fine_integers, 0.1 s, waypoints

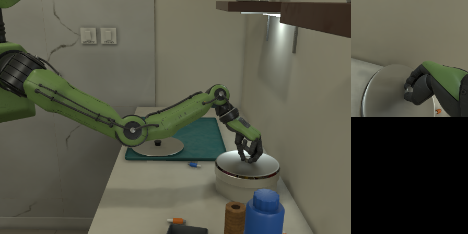R 606 -557 110, 1 0 -100, 43 -90 1, 8, tips 14 35 124, 24 57 125, 6 60 125, -10 43 55. Base. Camera -249 -1201 585, 62 72 -31, 76 -65 1
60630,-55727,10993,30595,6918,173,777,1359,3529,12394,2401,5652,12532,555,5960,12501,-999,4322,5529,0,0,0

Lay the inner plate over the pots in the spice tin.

60629,-55715,9130,30625,6898,110,0,1616,5235,11791,2161,4798,12198,575,5071,12099,-997,4325,5521,0,0,-3
